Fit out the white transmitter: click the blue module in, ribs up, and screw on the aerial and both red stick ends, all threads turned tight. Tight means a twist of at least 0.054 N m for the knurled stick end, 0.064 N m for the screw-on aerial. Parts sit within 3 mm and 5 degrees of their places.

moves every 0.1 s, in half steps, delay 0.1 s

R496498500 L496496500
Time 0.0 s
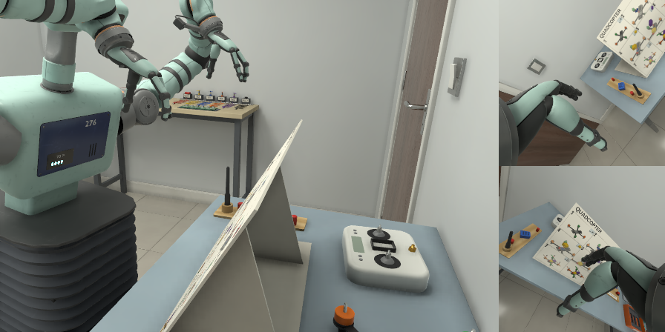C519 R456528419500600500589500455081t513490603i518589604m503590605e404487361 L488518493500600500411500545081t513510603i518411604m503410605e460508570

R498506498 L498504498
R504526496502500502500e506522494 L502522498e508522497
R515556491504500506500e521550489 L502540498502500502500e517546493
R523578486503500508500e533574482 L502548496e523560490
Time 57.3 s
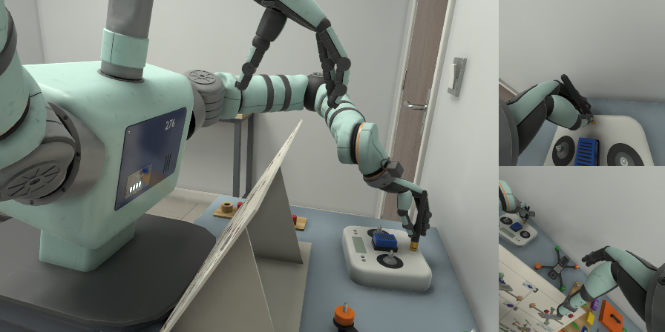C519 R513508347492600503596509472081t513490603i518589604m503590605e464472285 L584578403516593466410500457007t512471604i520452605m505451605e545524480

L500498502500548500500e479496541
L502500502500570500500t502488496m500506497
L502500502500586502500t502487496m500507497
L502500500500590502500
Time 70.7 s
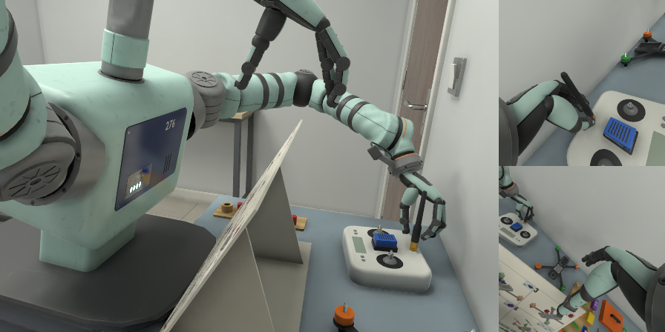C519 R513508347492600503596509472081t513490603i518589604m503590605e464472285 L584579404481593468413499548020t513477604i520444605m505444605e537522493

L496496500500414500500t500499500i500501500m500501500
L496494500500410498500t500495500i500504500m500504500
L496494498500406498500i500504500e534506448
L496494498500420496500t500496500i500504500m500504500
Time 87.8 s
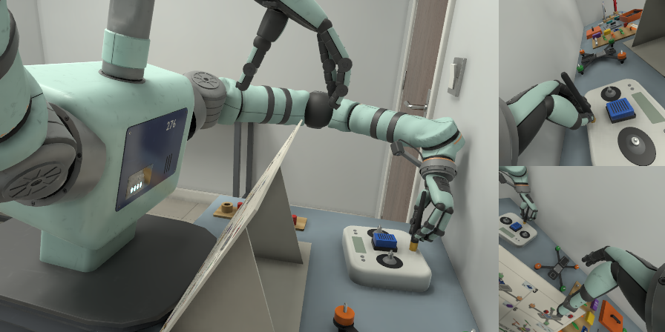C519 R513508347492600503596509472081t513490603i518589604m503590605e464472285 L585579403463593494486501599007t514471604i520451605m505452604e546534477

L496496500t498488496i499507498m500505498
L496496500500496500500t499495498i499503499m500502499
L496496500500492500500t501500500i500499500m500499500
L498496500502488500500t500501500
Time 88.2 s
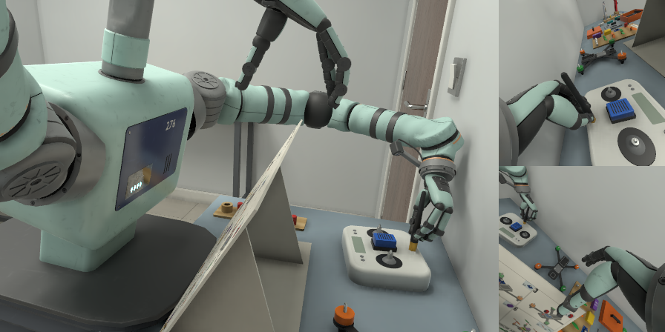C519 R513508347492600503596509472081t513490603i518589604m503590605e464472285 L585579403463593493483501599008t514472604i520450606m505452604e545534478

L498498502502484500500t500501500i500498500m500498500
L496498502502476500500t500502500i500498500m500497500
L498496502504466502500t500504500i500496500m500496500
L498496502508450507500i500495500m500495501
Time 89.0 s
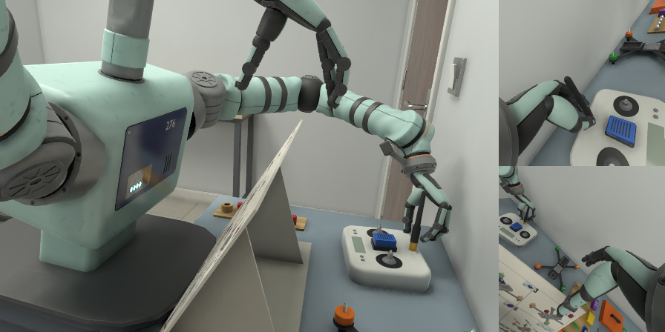C519 R513508347492600503596509472081t513490603i518589604m503590605e464472285 L585579403465590476422486561021t513477604i520443606m505444605e540523488

L496496502503422516500
L496498504501420516500
L498498504497420516500
L498498502495432514500
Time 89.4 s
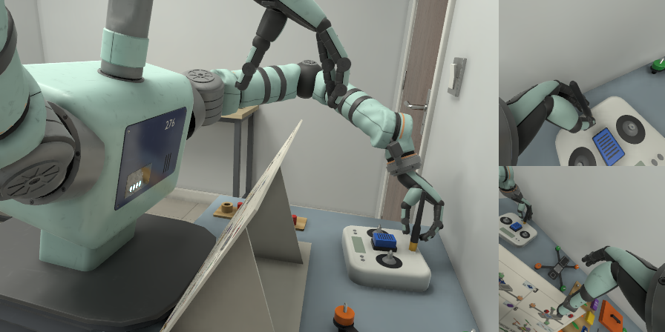C519 R513508347492600503596509472081t513490603i518589604m503590605e464472285 L585579403475586455404473502021t513477604i520443606m506444605e540516488

L496498502495450510500
L496496502498470506500
hold
hold
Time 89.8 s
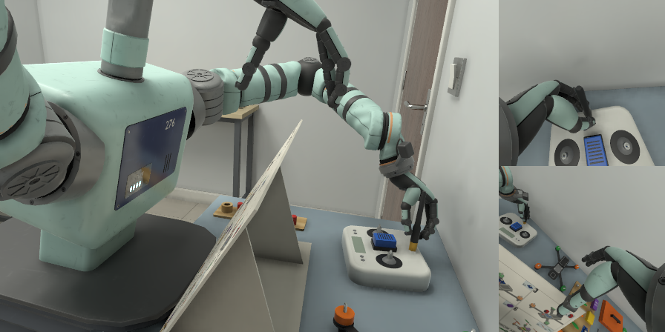C519 R513508347492600503596509472081t513490603i518589604m503590605e464472285 L585579404481584450406470484021t513477604i520443606m506444605e540515488

L496498500
Lt499497500i500504500m500503500
Lt499495500i500506500m500505500
Li500506500m500505500
Lt500496500i500506500m500505500
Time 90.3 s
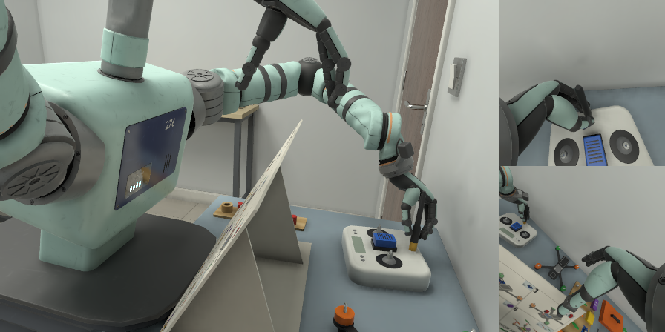C519 R513508347492600503596509472081t513490603i518589604m503590605e464472285 L584579403481584450406470484012t512474605i520449606m506448605e540515488

Lt501500500i500506500m500505500
Lt500501500i500507500m500501500
Lt501493498i499504498m500503498
Lt502482494i498507496m499508496
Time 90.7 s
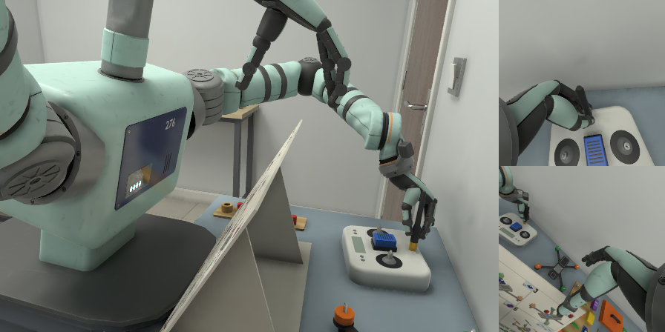C519 R513508347492600503596509472081t513490603i518589604m503590605e464472285 L585579404481584450406470484010t513474605i521453606m506450606e540515488

Lt503472488i497511494m499512494
Lt502478492i498509496m499510495
L496496500500502500500t503480492
L498498500500516502500m499511495
L500498500500532502500t503479491i497510496m499512494
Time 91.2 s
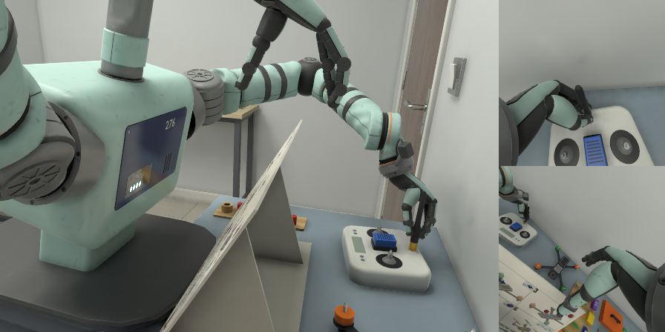C519 R513508347492600503596509472081t513490603i518589604m503590605e464472285 L584579403480585451406470486008t512472604i521453605m505449605e540516488

L500498498500542500500t503476490i497511495m499513494
L500500498500550500500t503473488i497513495m500514494
L500500498500554500500
L500498496498554502500t502473487
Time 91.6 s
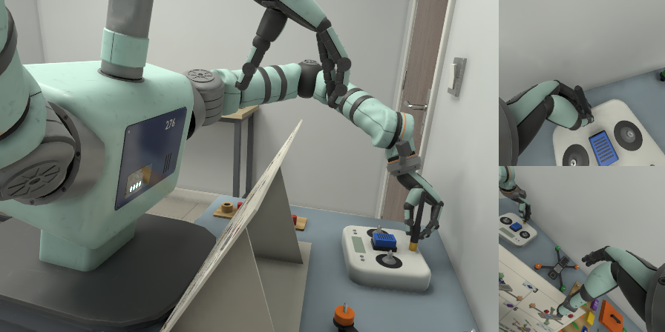C519 R513508347492600503596509472081t513490603i518589604m503590605e464472285 L585579404465585460406470518008t514472605i521453605m505450605e540518488

L498498496498548502500
L498498496500538500500
L496498496500522500500
hold
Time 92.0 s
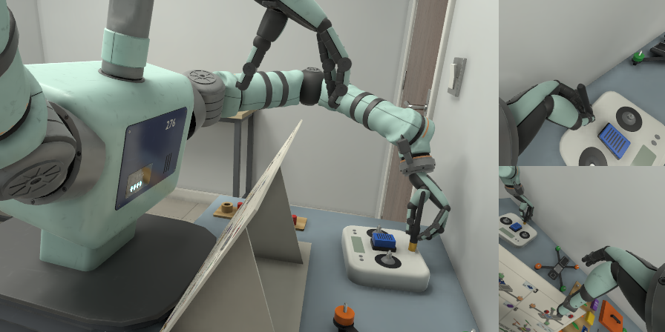C519 R513508347492600503596509472081t513490603i518589604m503590605e464472285 L585579403454585474417470547008t516472605i522453606m506451605e542522485

hold
L496496500500498502500t499478491i497510496m498509496
L496498500500492502500t499492498i499503499m499503499
L496498500500486500500t500501500i500499500m501500500
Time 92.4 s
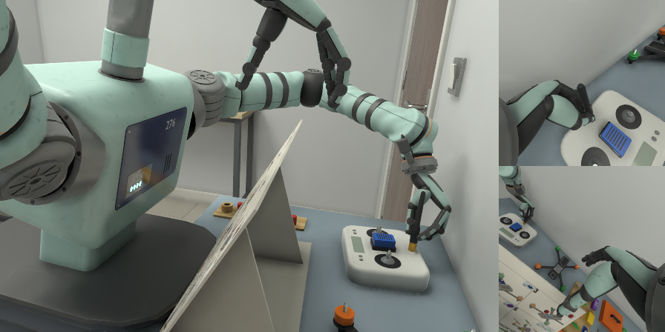C519 R513508347492600503596509472081t513490603i518589604m503590605e464472285 L585579403454584473417470547008t515473605i522453606m505450605e542522485

L496498502500484500500t501501500i500498500m501498500
L496498502500480500500t501501500i500498500
L496496502500474500500t500502500i500498500m500497500
L494494502500462500500t500505499i500493499m500494500e496478504
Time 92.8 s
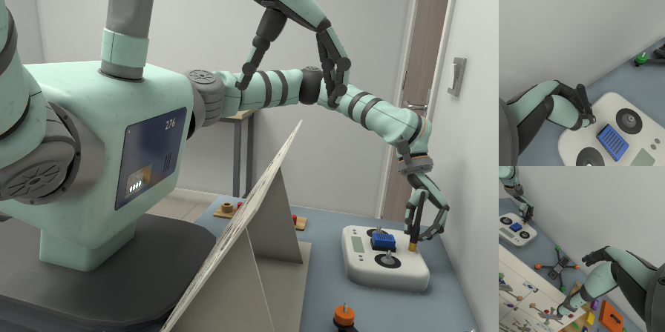C519 R513508347492600503596509472081t513490603i518589604m503590605e464472285 L585579403459584465410470532013t515475605i522450606m506448605e541520487

L494496502500452500500t498504499i499493499m500496500
L494496502500450500500t498502500i499495500
L494496500500450500500t498500500m499499500
L494496500500458500500i499500500
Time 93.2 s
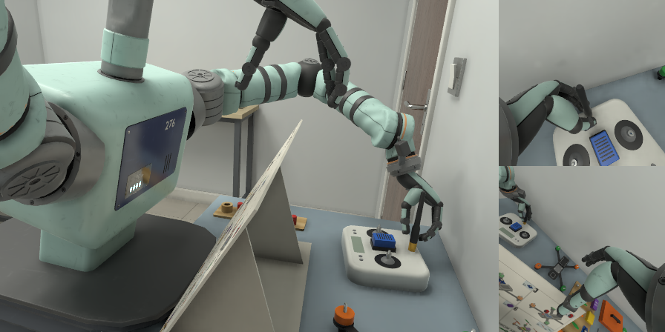C519 R513508347492600503596509472081t513490603i518589604m503590605e464472285 L584579403472584454405470502022t514479604i521444605m506444605e540515488

L496496502500470500500t499499500
L498496502500484500500
hold
hold
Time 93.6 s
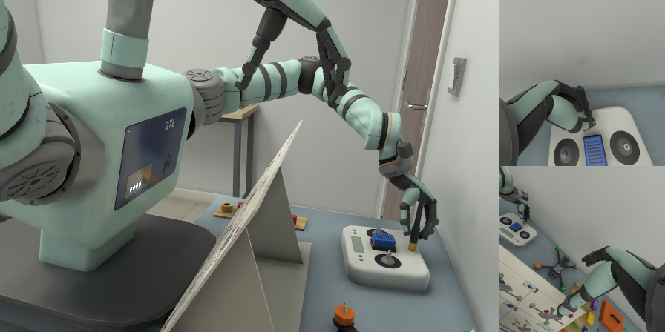C519 R513508347492600503596509472081t513490603i518589604m503590605e464472285 L584579403481584450406470484021t513478604i520444605m505444605e540514487

hold
hold
L496496500
hold
hold
L498496500
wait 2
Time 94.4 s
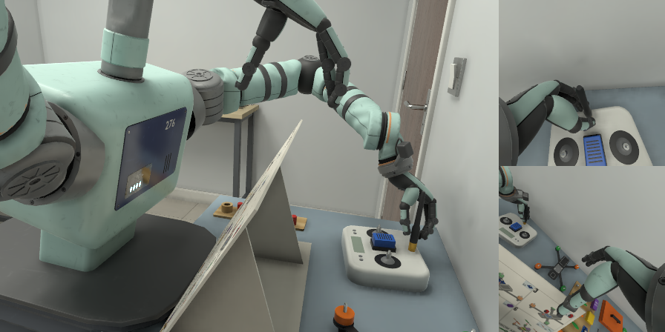C519 R513508347492600503596509472081t513490603i518589604m503590605e464472285 L584579403481584450406469484021t513478604i520444605m505444605e540514487

hold
Lt500497500i500501500m500502500
Lt500495500i500504500m500504500
L496496500
Lt500495500i500504500m500504500
Lt500495500i500504500m500504500
Lt500499500i500504500m500504500
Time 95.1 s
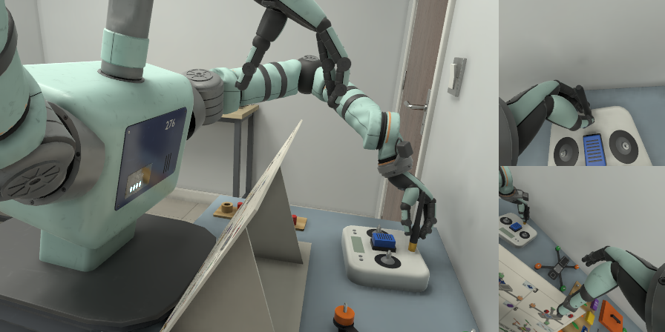C519 R513508347492600503596509472081t513490603i518589604m503590605e464472285 L584578403481584450406469484012t513473605i520448605m505448605e540514487

Lt500501500i500504500m500499500
Lt500493498i499502500m500503499
Lt502481494i498506498m500507497
Lt502477491i498508496m499509496
L498498500500502500500t502479492
L500498498500516500500i499509497m499511495
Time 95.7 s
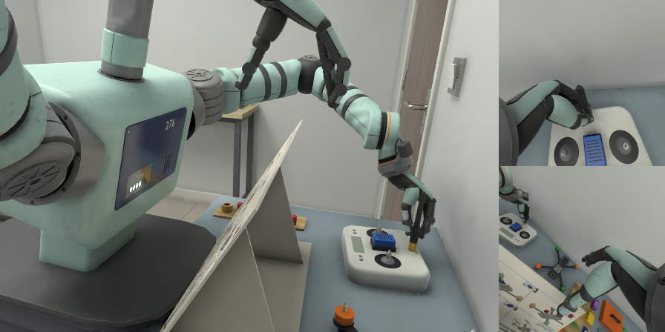C519 R513508347492600503596509472081t513490603i518589604m503590605e464472285 L584578403481584450406470484009t512471605i520451605m505449605e540514487

L500500498500532500500t503478491i499509497m500512495
L502500498500544500500t504475489i498510496m500513494
L502500496500550502500t504472487i498511495m500513494
L500500494500554502500t503471486i498512495m499513494
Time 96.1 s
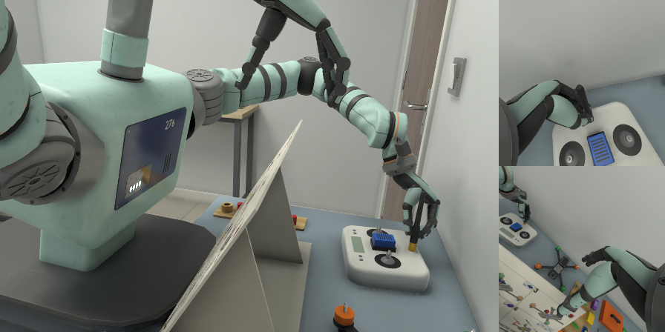C519 R513508347492600503596509472081t513490603i518589604m503590605e464472285 L584579403467584458406469513008t514472605i520451605m505450604e540516488

L500498494500554500500
L498498494500548500500t500470486i497511496
L498498496500538500500
L496498496498522500500t498471486m500510496
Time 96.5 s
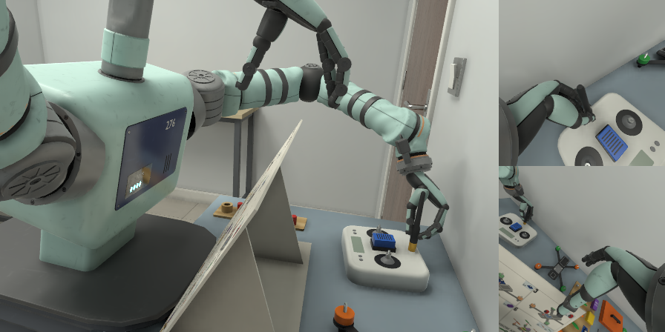C519 R513508347492600503596509472081t513490603i518589604m503590605e464472285 L585579403455585471415469542008t517472605i520452605m504452604e542520485

hold
L496498498500502502500
hold
Lt496471486i499512495m501509496
